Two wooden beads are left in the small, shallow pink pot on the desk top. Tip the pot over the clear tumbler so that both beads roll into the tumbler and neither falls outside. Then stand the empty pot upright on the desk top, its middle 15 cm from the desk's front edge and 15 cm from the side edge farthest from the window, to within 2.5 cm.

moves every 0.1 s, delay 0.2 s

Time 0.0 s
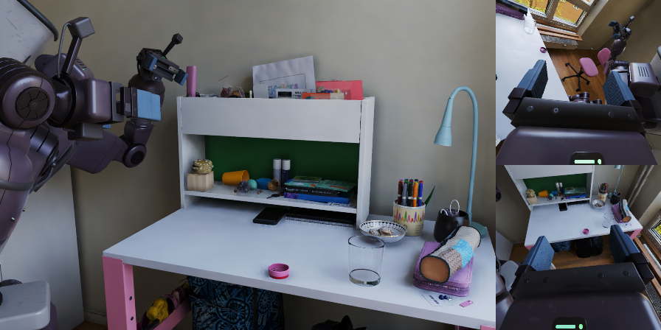C512 R454516423552521583585485450094e389581377 L442500586544521413424458451094e393570649

hold
R499496499 L498495499e492491505
R497488499501500499500e497490498 L496485498501500499500e479475512
R495478498501500498500e495481495 L494474498501500498500e469459514
R495472498e496474493 L495469498501500498500e467452511
R499472499e498471492 L499471500e468454507
R502475501e499472492 L502476501e470458504
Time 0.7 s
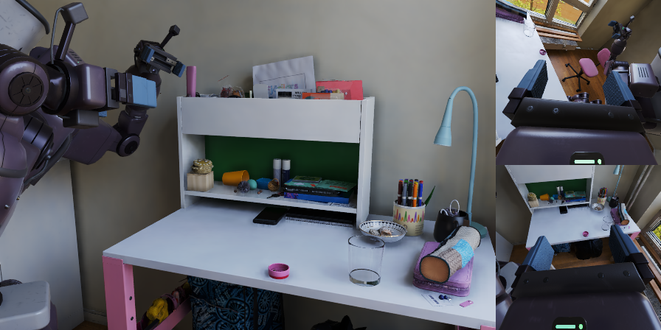C512 R452508422553519583585483450094e387574375 L440491585545521413423460451094e383555654

R503482501499500501500e497476494 L504485502499500501500e471466501
R505492502499500502500e496484497 L506496502499500502500e475476500
R505500502 L506504503e484489501
hold
L502502501500500501500
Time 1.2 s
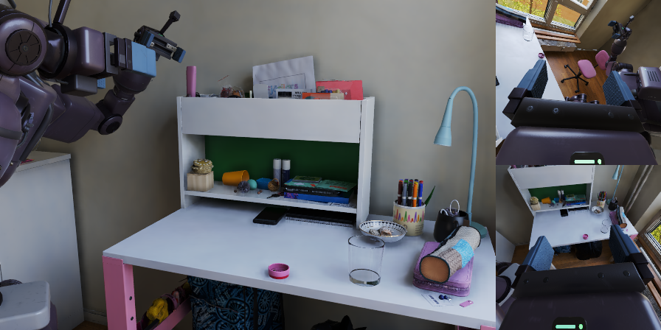C512 R454500422552520583585485450094e387565373 L441485586544521413423459451094e372541655

L499497499500500500500
hold
R501502502499501501500 L499499500
R509510509497502503500
R515518517496502504500
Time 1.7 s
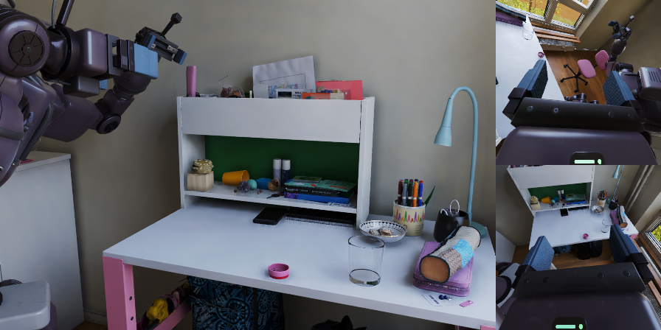C512 R454501423552521583585485450094e387564373 L442486586544521413424458451094e370540655

R521525524494502506500
R525530529493503507500
R529534533492504508500
R531538536491504509500
R533541537491504509500
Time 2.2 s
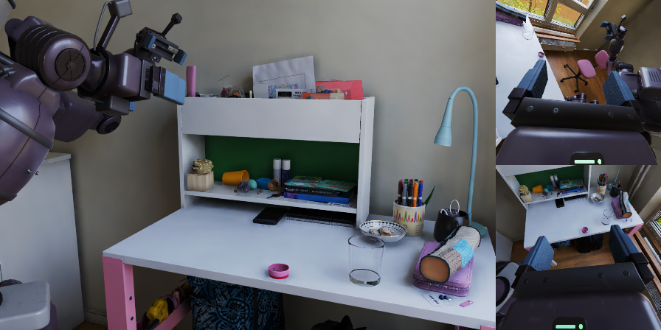C512 R463512433553533578585488448094e388561371 L442486586544521413424458451094e370540655

R533542538491504509500
R533542538491504509500
R533542537491504509500
R533544536491504509500
R532544536491504509500e550469506
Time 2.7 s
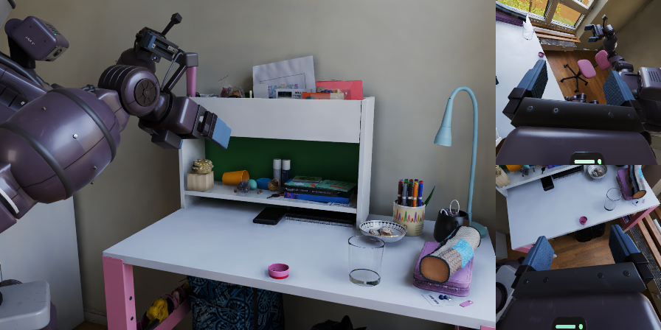C512 R480533452550553568583493444094e400549367 L442486586544521413424458451094e370540655

R530544534491504508500
R528542532491504508500
R524538527492504507500
R522532522494504506500
R519530518494503506500e535494520
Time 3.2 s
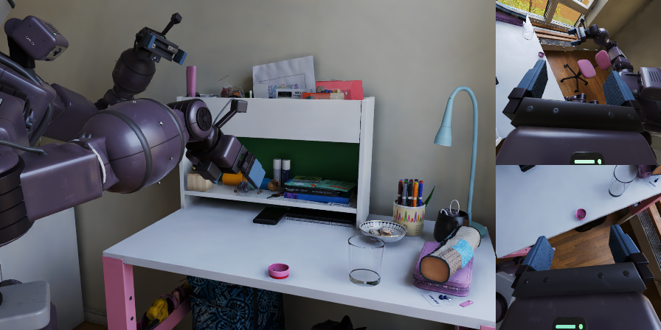C512 R494555469545570556580496440094e424533371 L442486586544521413424458451094e370540655

R519531517494503506500e532513522
R520535519494504507500e530532526
R520538520494504507500e527539529
R520542522493503507500e527541534
R520547522492504508500
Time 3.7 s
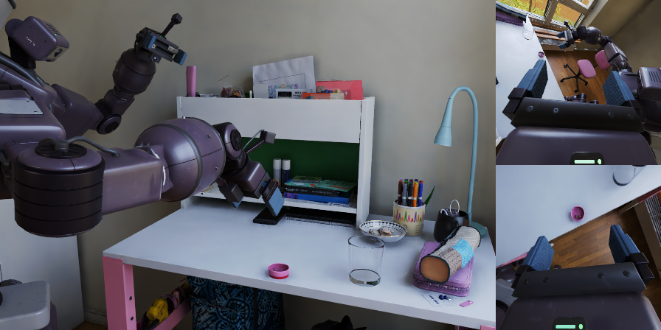C512 R504572480539580546577499436094e442533381 L442486586544521413424458451094e370540655

R519550521491504509500
R517546518492504508500
R513539514494503506500
R510535511496502504500
R508530508
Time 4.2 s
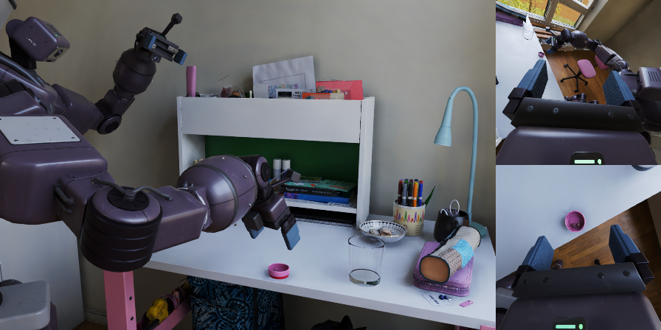C512 R513596491529591531573500432094e455555402 L442485586544521413423458451094e370540655

R506523506
R504512503500500500500
hold
R500501500
hold
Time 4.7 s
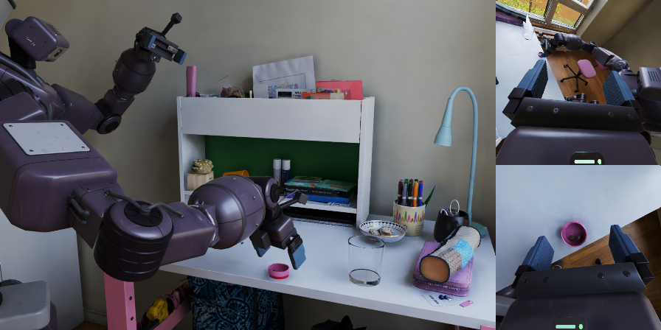C512 R516606494527592529573500432094e456560407 L442485586544521413424458451094e370540655

hold
R500506505500500500477
R500512510
R499516511
R500516507
R500514503
R500512501
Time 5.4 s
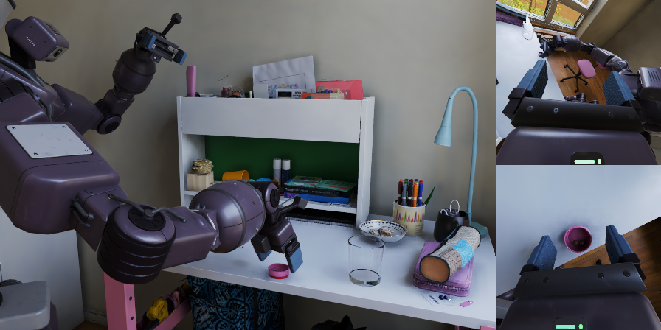C512 R516610497527592529573500432076e456563410 L442486586544521413424458451094e370540655

R500507500
R500503500
R500500500
R500500500500500500475
hold
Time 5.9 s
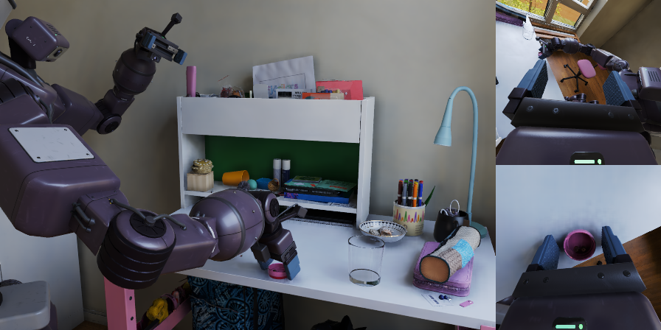C512 R516615498527592529573500432071e456565411 L442486586544521413424458451094e370540655

hold
hold
hold
hold
R500500500500500500495
hold
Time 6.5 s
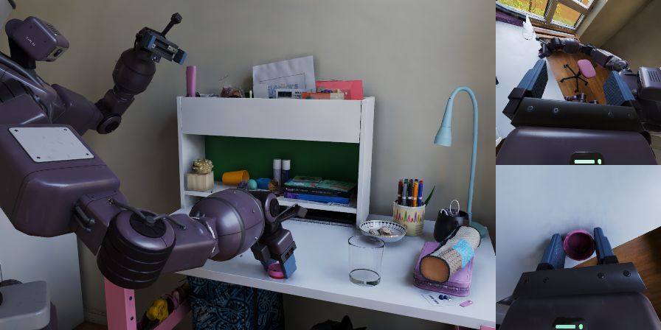C512 R516615498527592529573500432049e456565411 L442486586544521413424458451094e370540655

hold
R500488500
R500474500500499500500
R501461500500495500500
R502457499500491500500
R508450498500488500500
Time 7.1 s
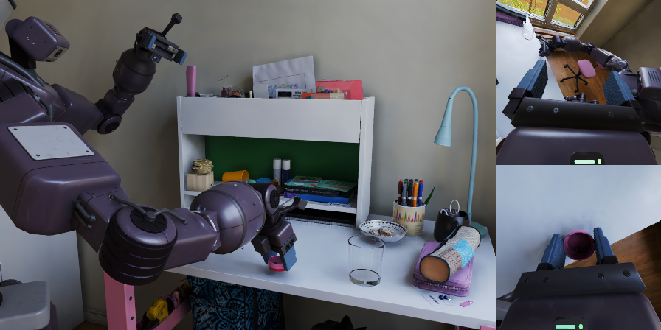C512 R516608498527592529574500432048e457563411 L442485586544521413423458451094e371540655

R516447495500486500500
R530452490498485501500
R542463485494485502500
R551477483488485502500
R553488483482485501500
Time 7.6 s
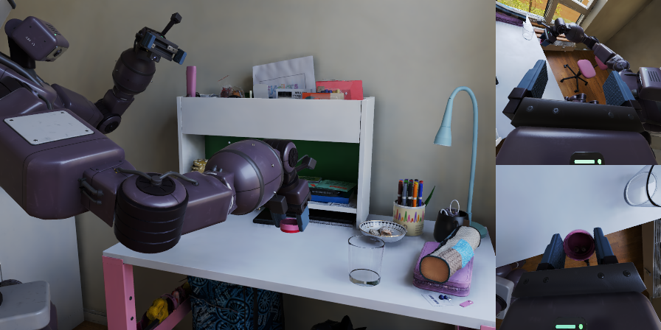C512 R527583494518593532588499453048e465548411 L442485586544521413424458451094e370540655

R551495484478486500500
R547499484477488499500
R541502486477489498500
R536504488478490498500
R530504490480492497500
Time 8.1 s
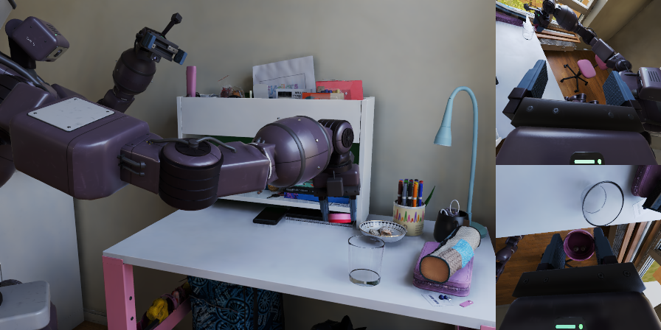C512 R550580487513599506596489475048e475540427 L442486586544521413424458451094e370540655

R525503491482494497500
R520503492485495497500
R516503494487496497500
R509503497492497498500
hold
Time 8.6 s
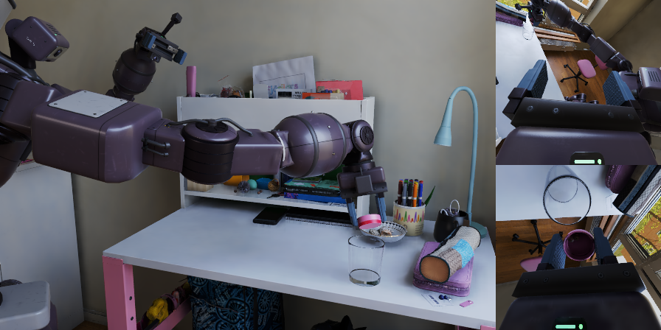C512 R563581482518596478598480492048e481534444 L442485586544521413424458451094e370540655

hold
R500500500
hold
R500500500496499499500
R501500501490497497500
R501500502484495495500
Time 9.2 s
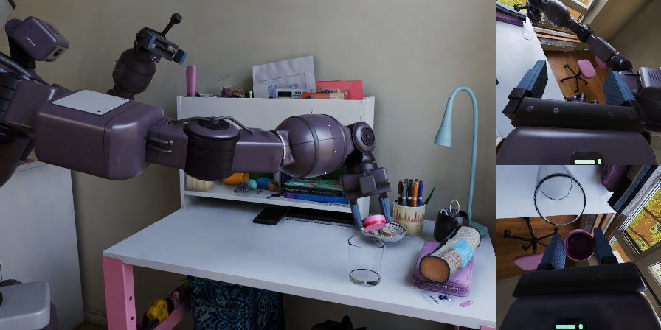C512 R565582482520594473598478495048e482533448 L442486586544521413424458451094e370540655

R502500502480494494500
R502500501478493494500
R502500502477492493500
R502501503477492492500
R501501503477493492500
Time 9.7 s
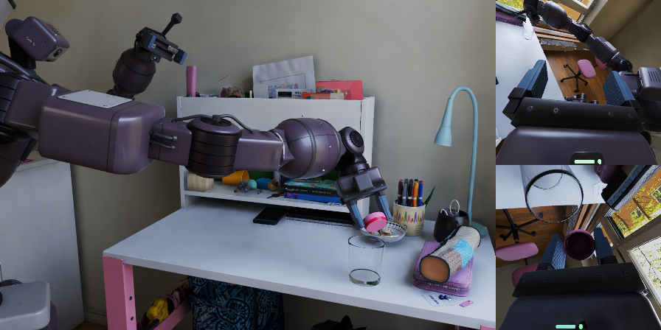C512 R565582482530582452595471510048e482533452 L442486586544521413424458451094e371540655

R500502503478493492500e500497514
R500502503480493491500e501492513
R501500503482494491500e501491513
R500502503483495492500e501496514
R500502503483495492500e501497513
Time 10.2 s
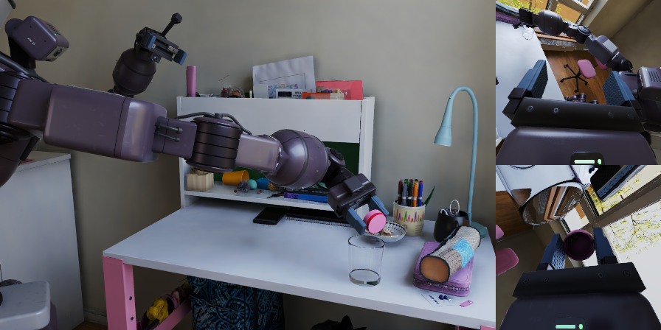C512 R566582484549553431587466535048e482532459 L442485586544521413423458451094e370540655

R500500503484495491500
R499497503486495491500e499497512
R499499503486495492500e499497514
R500500503486495492500
R499501503486495492500e498502514
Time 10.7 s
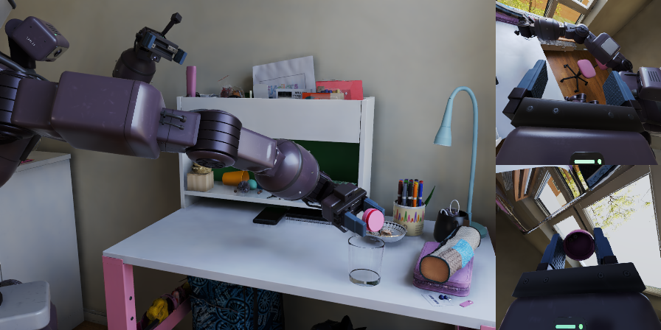C512 R566582485561524425578465552048e482531465 L442485586544521413423458451094e370540655

R499500502488495492500e498500514
R499498502489496492500
R499500501492497494500
hold
L501500500
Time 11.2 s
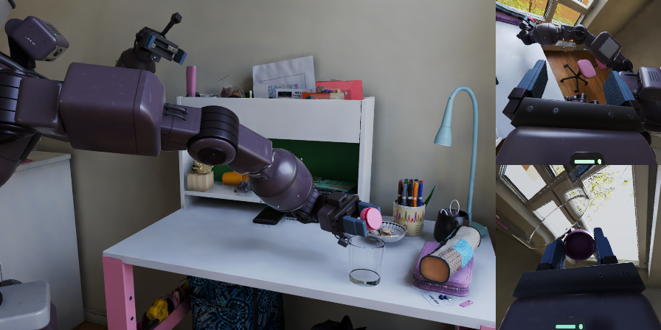C512 R565582486569498428568468566048e481531472 L442485586544521413423458451094e370540655

hold
hold
R500501500
hold
hold
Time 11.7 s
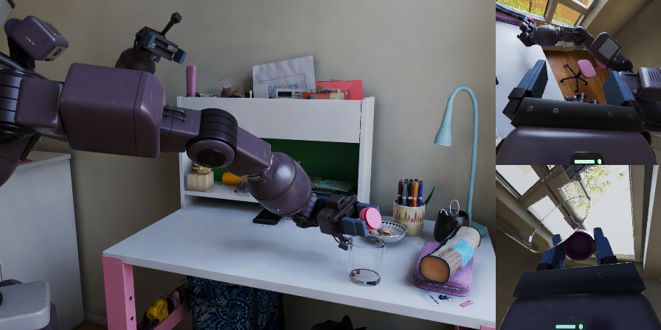C512 R565582487570494429566469568048e481533473 L442485586544521413424458451094e370540655

hold
R499500501506501505500
R498500502512503509500
R495497505518504512500
R488499509521504514500
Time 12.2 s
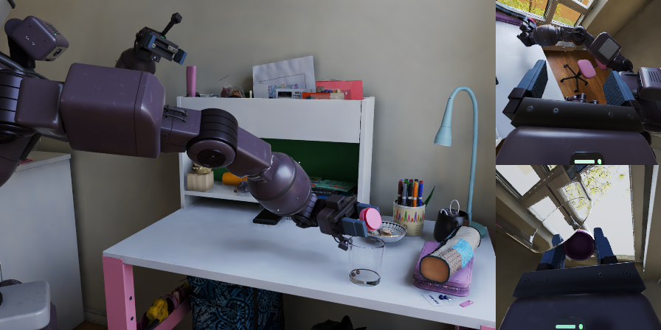C512 R565583487570497429567469567048e481532472 L442486586544521413424458451094e370540655

R478499515523504515500
R467500521524505515500
R456499528524505515500
R449501532524505514500
R445503533523505513500
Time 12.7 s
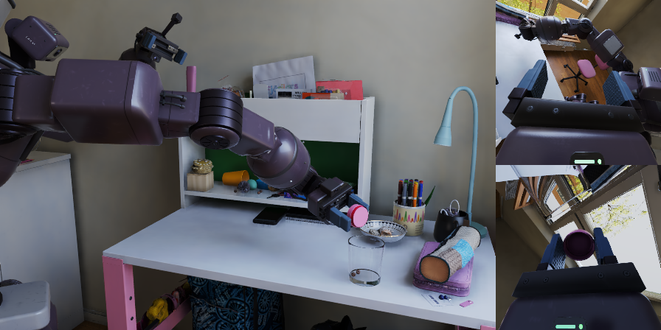C512 R557582492561538430579465550048e484521463 L442485586544521413424458451094e370540655

R444504534522505512500e500493487
R443506534521505511500
R443507534520504511500
R443511533519504510500
R444513533519504509500
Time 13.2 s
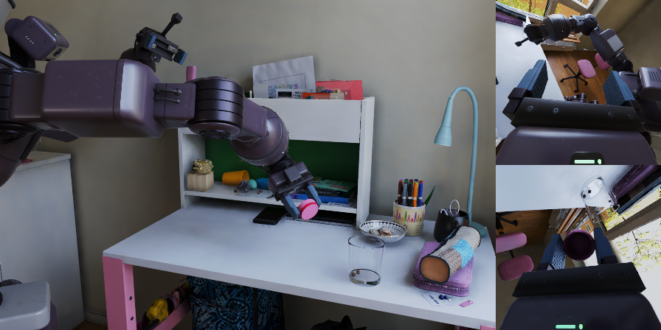C512 R530583508543574448590468530048e484516455 L442485586544521413423458451094e370540655

R443515534519504509500
R443516533519504509500
R444518533519504509500
R444520532519504508500
R444520532520503508500e497522501
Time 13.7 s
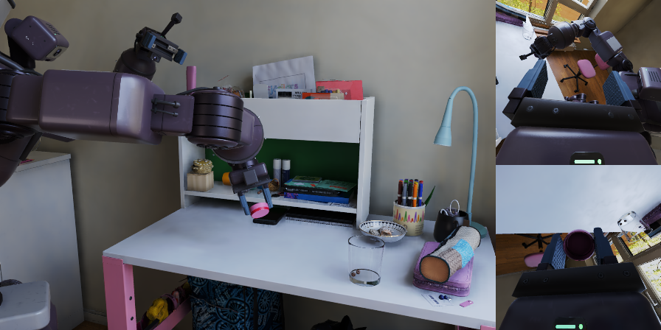C512 R501588525527593474596476515048e483522452 L442485586544521413423458451094e370540655

R444520532521503508500e496524500
R446520531523504508500e495528498
R448522530523505509500
R454522526523504508500
R460520522522504507500
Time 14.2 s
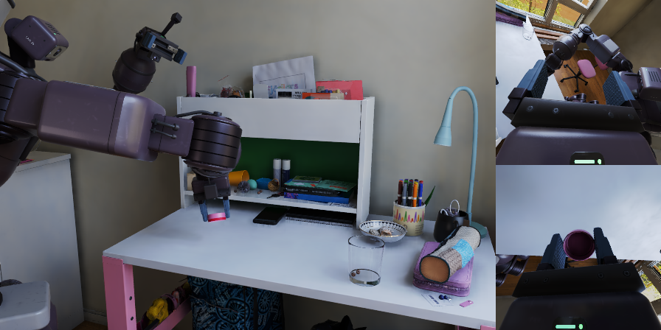C512 R470599542511599511599489501048e481537452 L442485586544521413424458451094e370540655

R467519517518503505500
R474519515512502503500
R482521511
R488522507502500501500
R495519503
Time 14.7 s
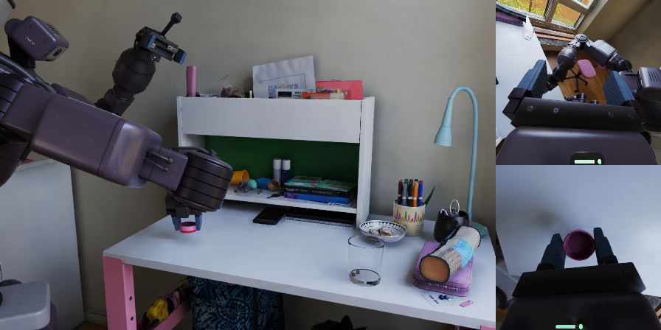C512 R453608552503592539600499494048e476552451 L442485586544521413424458451094e370540655

R498515501
R500508500
hold
hold
hold
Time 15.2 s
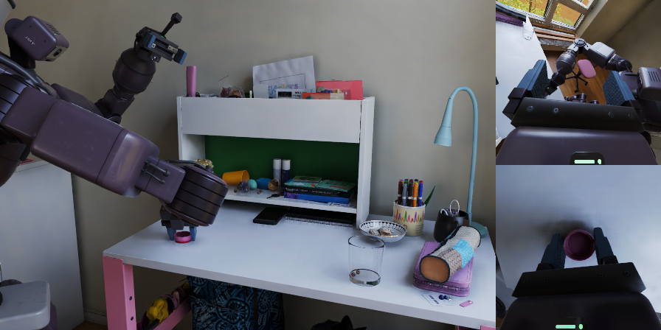C512 R451614553502592540600500494048e474556452 L442485586544521413423458451094e370540655

hold
R500504499499500500515
hold
hold
hold
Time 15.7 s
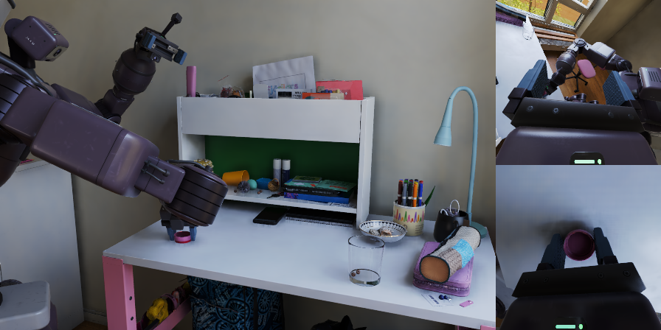C512 R451615553503592540600500494054e474556452 L442486586544521413424458451094e370540655

hold
hold
R499496499500500500510
R499484498e505489499
R500470496500500499522e508481496
R500461492e508476492
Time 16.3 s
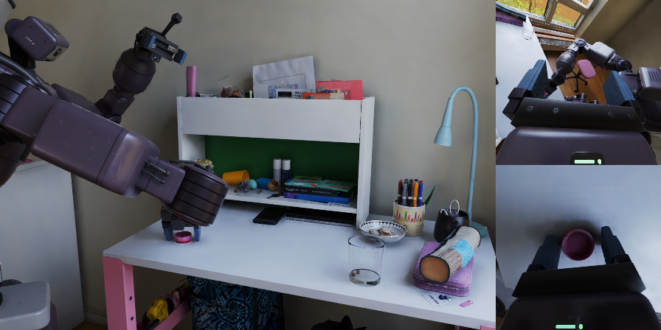C512 R450614552502592539600501494073e475555451 L442486586544521413424458451094e371540655

R498461487500500500500e507477487
R499462483e506476483
R498467481e505479482
R498472481e504481482
R498482485
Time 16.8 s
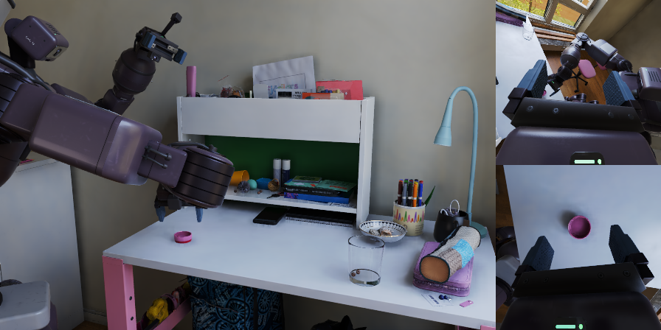C512 R450596546503592540600500494094e479543445 L442485586544521413424458451094e370540655

R500491493
hold
hold
hold
hold
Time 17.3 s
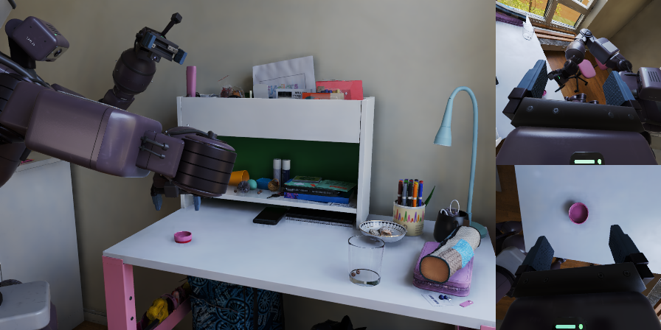C512 R450589542503592540600500494094e479540441 L442485586544521413423458451094e371540655

R500500500
hold
hold
hold
hold
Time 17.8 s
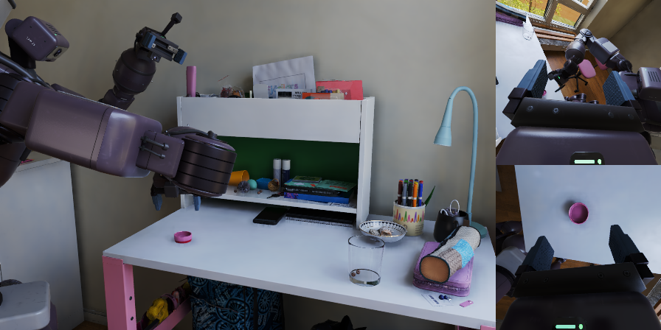C512 R450589542503592539600500494094e479540441 L442485586544521413423458451094e371540655

hold
hold
hold
hold
hold
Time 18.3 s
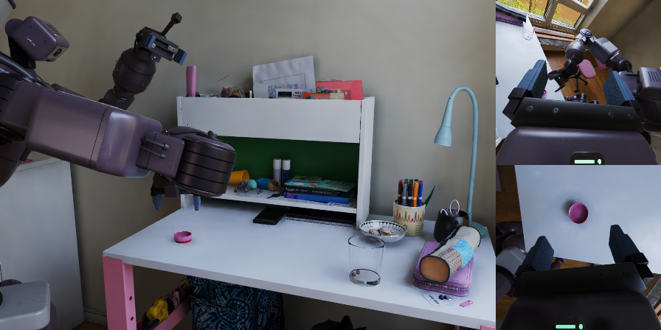C512 R450589542503592539600500494094e479540441 L442485586544521413423458451094e371540655

done
